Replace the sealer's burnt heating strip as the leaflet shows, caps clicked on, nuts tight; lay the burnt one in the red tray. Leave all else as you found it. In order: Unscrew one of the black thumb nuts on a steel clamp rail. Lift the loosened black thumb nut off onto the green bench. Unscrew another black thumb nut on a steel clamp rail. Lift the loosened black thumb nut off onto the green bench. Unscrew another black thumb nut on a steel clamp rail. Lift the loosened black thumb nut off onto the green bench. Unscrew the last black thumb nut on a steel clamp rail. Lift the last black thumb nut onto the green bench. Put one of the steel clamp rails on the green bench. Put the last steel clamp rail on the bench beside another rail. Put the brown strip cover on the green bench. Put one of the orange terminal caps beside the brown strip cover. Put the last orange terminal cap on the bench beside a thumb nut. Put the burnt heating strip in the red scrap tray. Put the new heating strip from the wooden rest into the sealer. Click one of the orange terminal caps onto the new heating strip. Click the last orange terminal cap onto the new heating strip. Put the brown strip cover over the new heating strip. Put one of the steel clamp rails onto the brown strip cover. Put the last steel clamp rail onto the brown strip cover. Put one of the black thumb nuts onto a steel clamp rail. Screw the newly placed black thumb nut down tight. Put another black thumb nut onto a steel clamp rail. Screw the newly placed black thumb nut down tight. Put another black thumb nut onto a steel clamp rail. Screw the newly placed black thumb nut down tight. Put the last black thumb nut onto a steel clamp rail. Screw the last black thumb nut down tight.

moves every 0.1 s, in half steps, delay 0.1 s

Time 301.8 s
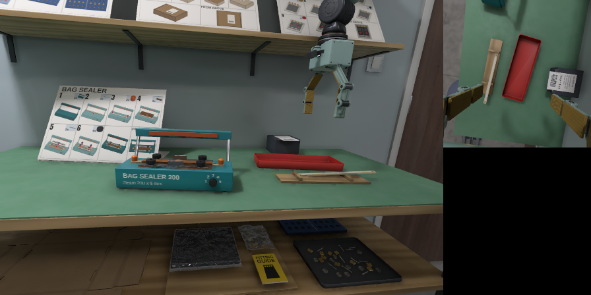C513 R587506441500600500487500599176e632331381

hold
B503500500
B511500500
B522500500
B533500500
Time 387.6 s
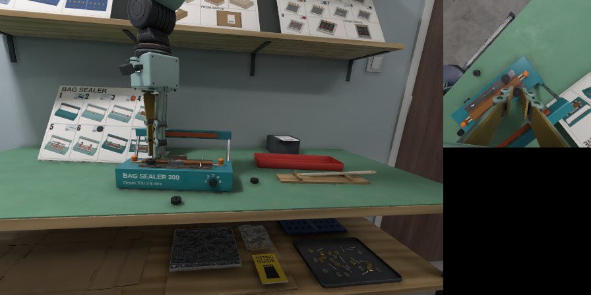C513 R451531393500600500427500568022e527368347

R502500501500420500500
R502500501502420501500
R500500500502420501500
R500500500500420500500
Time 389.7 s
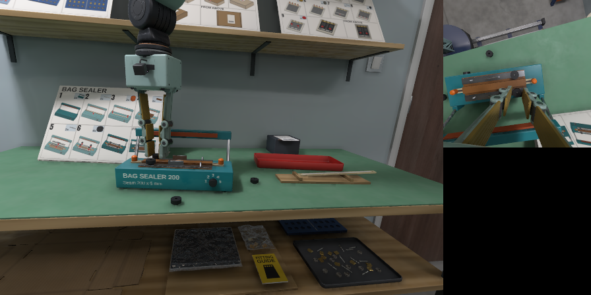C513 R451531393500600500406500534031e527368347

R500500500500580500500
R500500500500580500500
R500500500500580500500
R500500500500578500500
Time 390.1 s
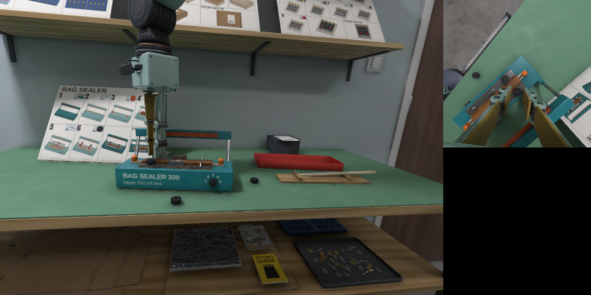C513 R451531393499600500443500582031e527368347

R500500500500578500500
R500500500500580500500
R500500500498580499500
R500500500498578499500
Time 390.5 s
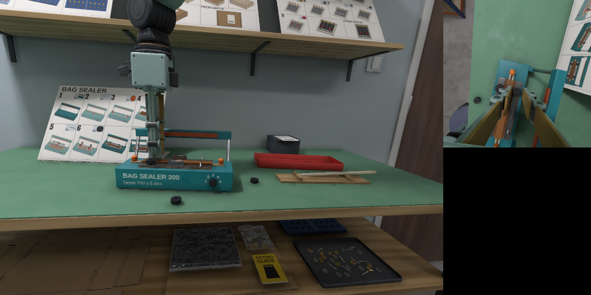C513 R451531393500600500499500600031e527368347

R500500500500578500500
R500500500500580500500
R500500500500580500500
R500500500500580500500
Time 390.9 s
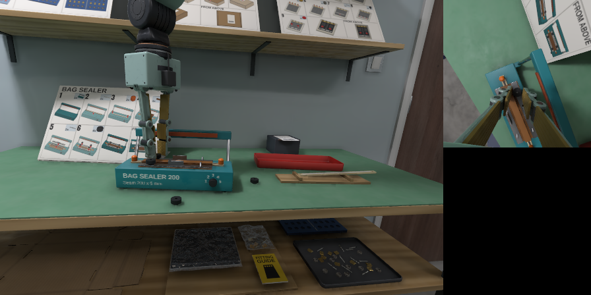C513 R451531393500600500556500583031e527368347

R500500500500578500500
R500500500500578500500
R500500500500580500500
R500500500500580500500
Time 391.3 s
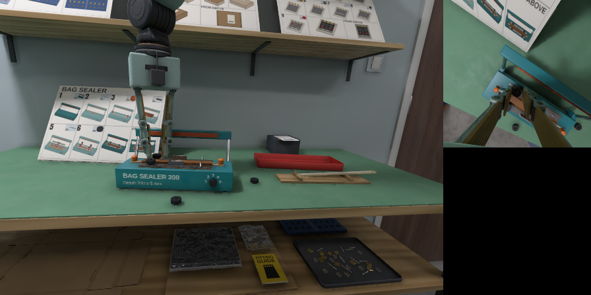C513 R451531393500600500593500536031e527368347

R500500500500578500500
R500500500500578500500
R500500500499580502500
R500500500499580502500
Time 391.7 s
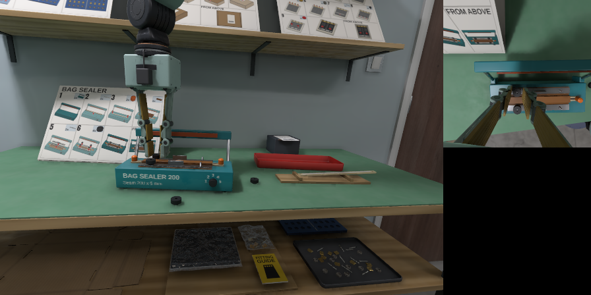C513 R451531393500600500597500477031e527368347

R500500500500580500500
R500500500500578500500
R500500500500578500500
R500500500500580500500
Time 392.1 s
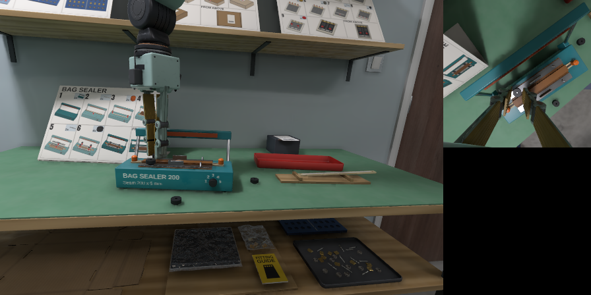C513 R451531393500600500567500426031e527368347

R500500500500558500500
R500500500500526500500
hold
hold
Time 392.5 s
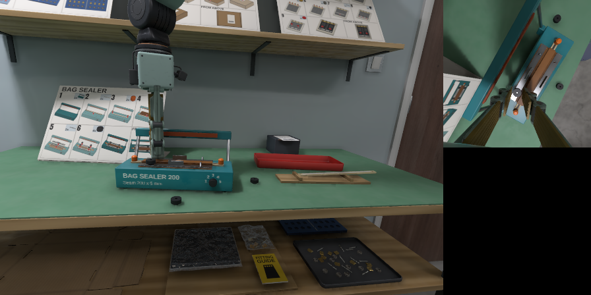C513 R451531393500600500538500407031e527368347

R500500500500498500487
hold
hold
hold
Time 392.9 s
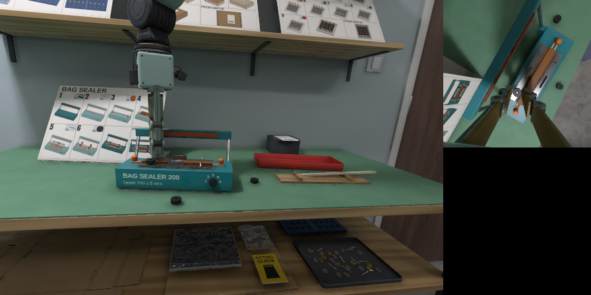C513 R451531393500600500538500408026e527368347

hold
hold
R500500500500500500493
R500500500500480500504
R500500500500446500500
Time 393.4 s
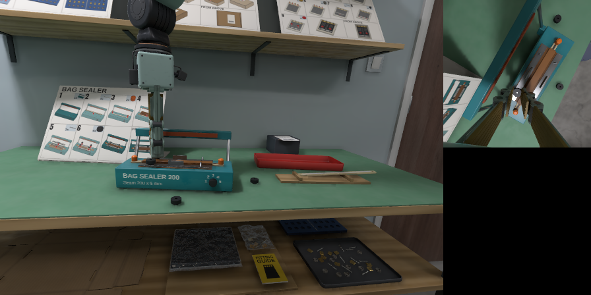C513 R451531393500600500538501408022e527368347

R500500500500426500500
R500500500500422500500
R500500500500420500500
R500500500500420500500
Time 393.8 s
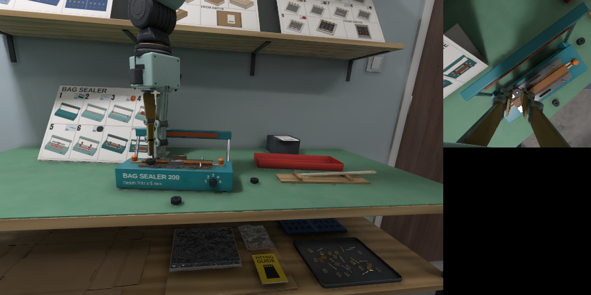C513 R451531393499600500577501436022e527368347

R500500500501420498500
R500500500501420498500
R500500500500422500500
R500500500500422500500
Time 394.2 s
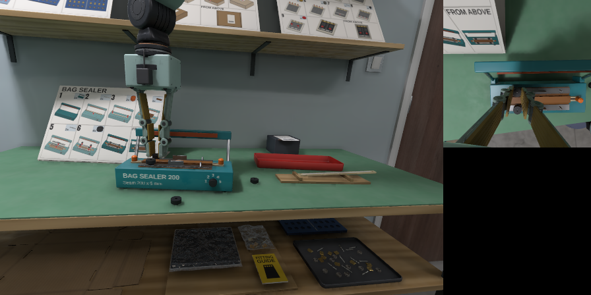C513 R451531393500600500600500492022e527368347

R500500500500420500500
R500500500500420500500
R500500500500420500500
R500500500502420501500
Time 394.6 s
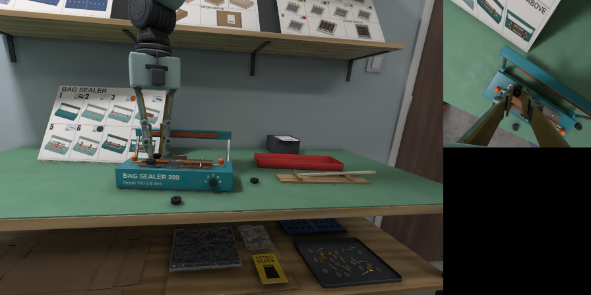C513 R451531393500600500587500550022e527368347

R500500500502422501500
R500500500500422500500
R500500500501420498500
R500500500501420498500
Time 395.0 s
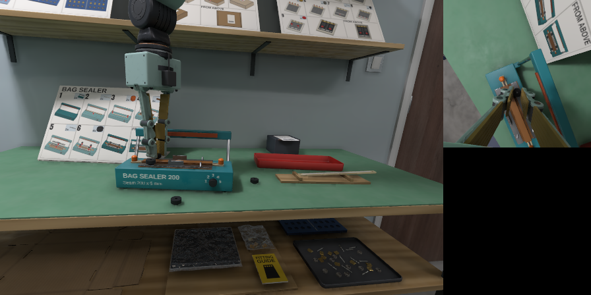C513 R451531393499600500543500590022e527368347

R500500500502422501500
R500500500500420500500
R500500500500420500500
R500500500500420500500
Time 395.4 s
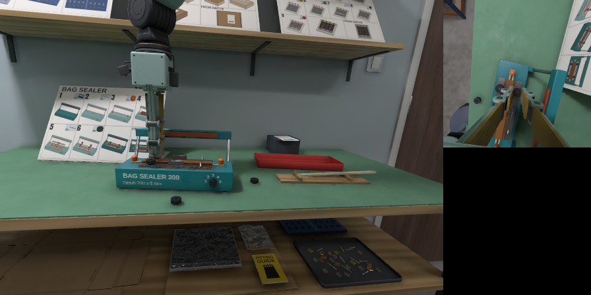C513 R451531393500600500484500599022e527368347

R500500500502420501500
R500500500500422500500
R500500500500422500500
R500500500500420500500
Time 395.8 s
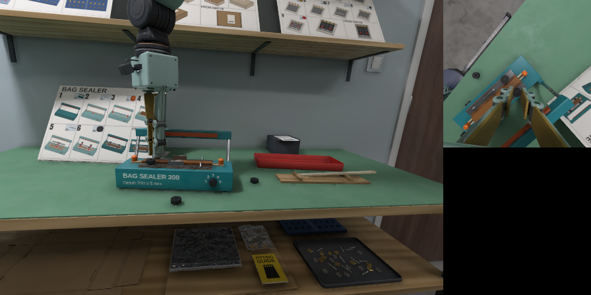C513 R451531393500600500431500572022e527368347

R500500500502420501500
R500500500502420501500
R500500500500420500500
R500500500500422500500
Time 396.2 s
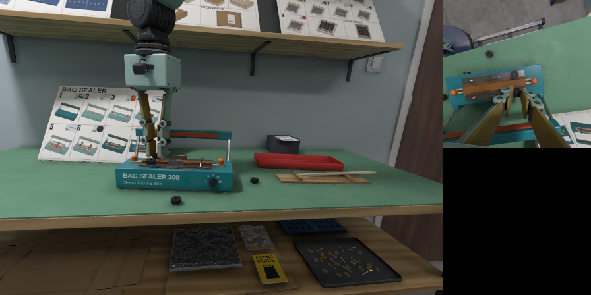C513 R451531393500600500402500520022e527368347

R500500500500422500500
R500500500500436500500
R500500500500466500500
hold
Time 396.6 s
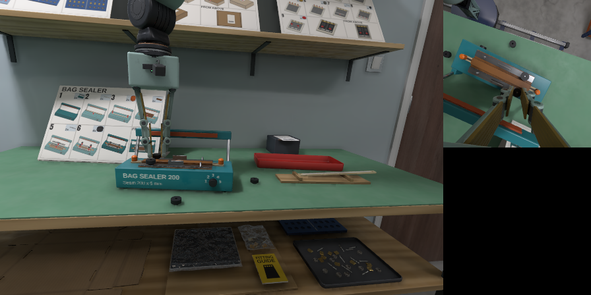C513 R451531393500600500406500465022e527368347

hold
R500500500500502500510
R500500500500500500508
hold
hold
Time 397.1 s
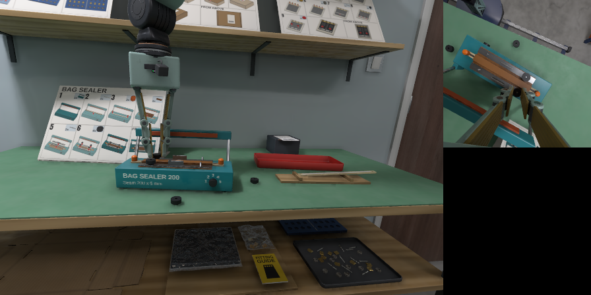C513 R451531393500600500408500461023e527368347

R500500500500504500500
R500500500500532500500
R500500500500562500500
R500500500500576500500
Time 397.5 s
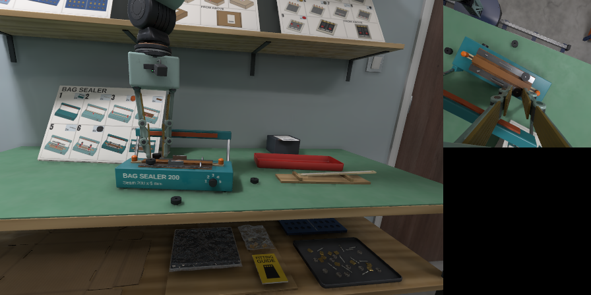C513 R451531393500600500405500470031e527368347

R500500500500580500500
R500500500500580500500
R500500500500580500500
R500500500500580500500
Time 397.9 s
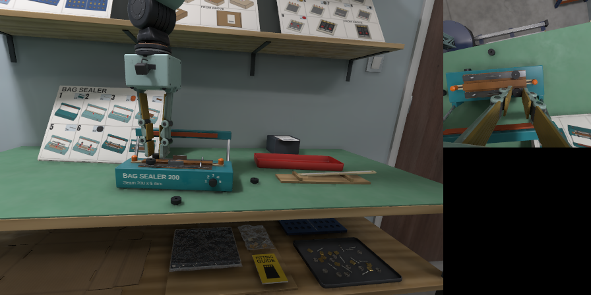C513 R451531393500600500404500529031e527368347

R500500500500580500500
R500500500500578500500
R500500500500578500500
R500500500500580500500
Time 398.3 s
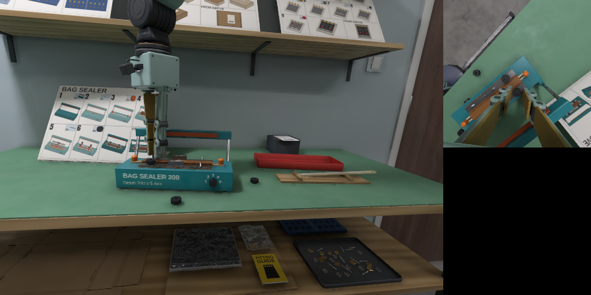C513 R451531393500600500437500578031e527368347

R500500500500580500500
R500500500500578500500
R500500500500578500500
R500500500500580500500
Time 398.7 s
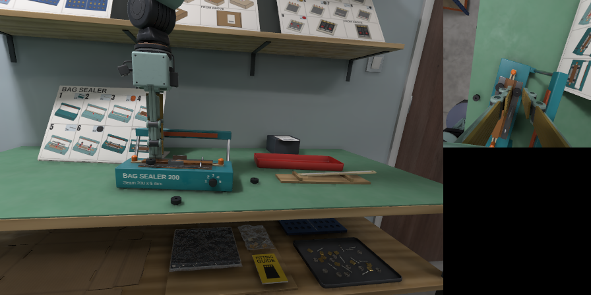C513 R451531393500600500493500600031e527368347

R500500500498580499500
R500500500498580501500
R500502500500578500500
R500500500500578500500
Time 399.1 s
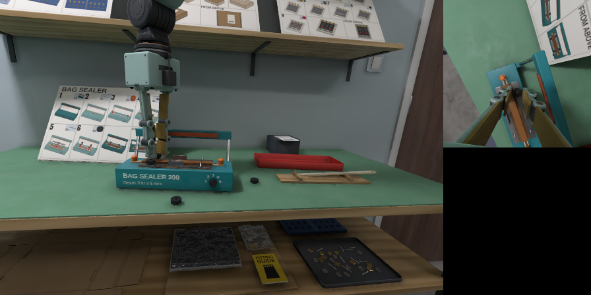C513 R451531393500600500551500586031e527368347

R500500500500580500500
R502500501500580500500
R500500500500580500500
R500500500500578500500
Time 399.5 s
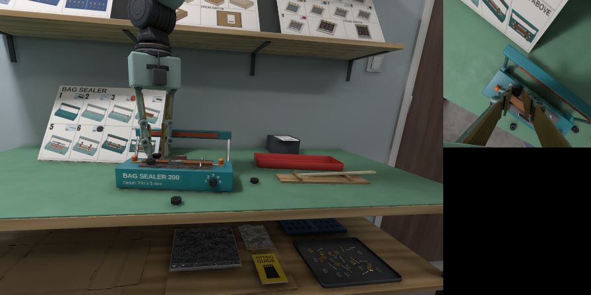C513 R451531393500600500591500542031e527368347

R500500500500578500500
R498500499500580500500
R498500499500580500500
R500500500500578500500
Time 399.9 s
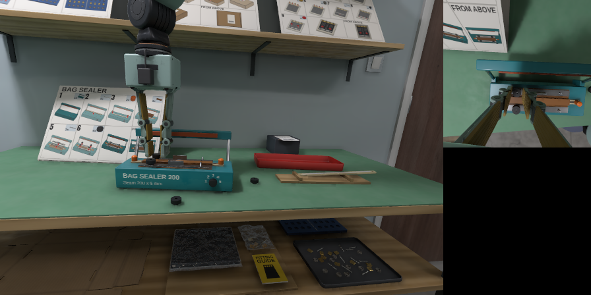C513 R451531393500600500599500483031e527368347

R502500501500578500500
R500500500500580500500
R500500500499580502500
R500500500499578502500
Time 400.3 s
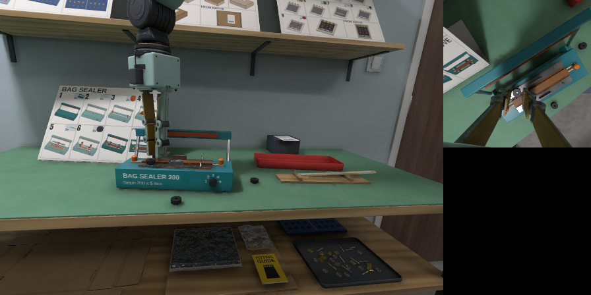C513 R451531393500600500571500430031e527368347

R500500500500554500500
R500500500500522500500
R500500500500504500500
hold
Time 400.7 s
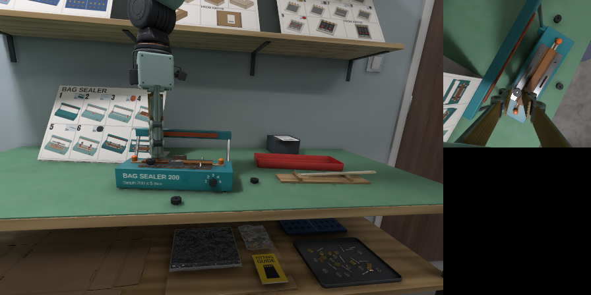C513 R451531393500600500538500408031e527368347

R500500500500500500487
hold
hold
hold
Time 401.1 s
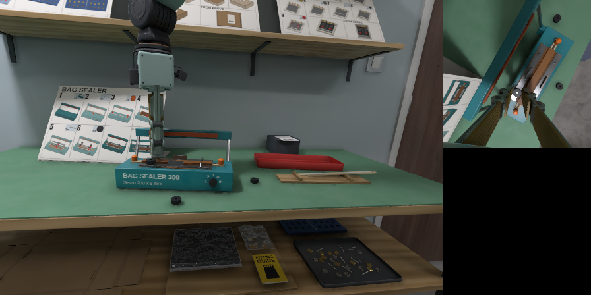C513 R451531393499600500538500407023e527368347

R498500499500498500500
R498500499500474500493
R500500500500444500504
R500500500500426500500
